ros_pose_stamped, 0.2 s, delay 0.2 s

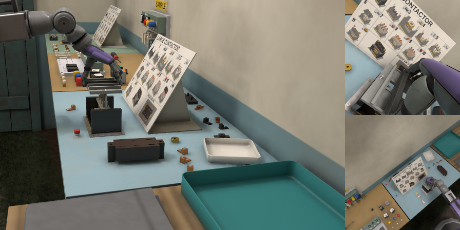R 669 214 147, 0 2 -100, 92 40 1, 93, tips 14 -8 122, 21 104 119, 4 101 123, -13 102 120, -28 97 101. Base. Camera 987 -987 479, -6 94 -34, 99 8 5
pose: {position: {x: 0.6688, y: 0.2136, z: 0.1470}, orientation: {x: -0.547, y: -0.837, z: -0.008, w: 0.005}}
gripper: {position: 0.0931}
thumb: {thumb_x: 0.0144, thumb_y: -0.0081, thumb_z: 0.1222}
index: {index_x: 0.0212, index_y: 0.1038, index_z: 0.1189}
middle: {middle_x: 0.0039, middle_y: 0.1012, middle_z: 0.1232}
ring: {ring_x: -0.0126, ring_y: 0.1021, ring_z: 0.1199}
little: {little_x: -0.0277, little_y: 0.0965, little_z: 0.1007}
base: {forward: 0.0000, left: 0.0000, turn_left: 0.000}

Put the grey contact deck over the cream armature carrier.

pose: {position: {x: 0.6689, y: 0.2134, z: 0.1376}, orientation: {x: -0.548, y: -0.837, z: -0.008, w: 0.004}}
gripper: {position: 0.0804}
thumb: {thumb_x: 0.0156, thumb_y: 0.0257, thumb_z: 0.1232}
index: {index_x: 0.0206, index_y: 0.0921, index_z: 0.1220}
middle: {middle_x: 0.0039, middle_y: 0.0891, middle_z: 0.1239}
ring: {ring_x: -0.0124, ring_y: 0.0988, ring_z: 0.1206}
little: {little_x: -0.0276, little_y: 0.0966, little_z: 0.1006}
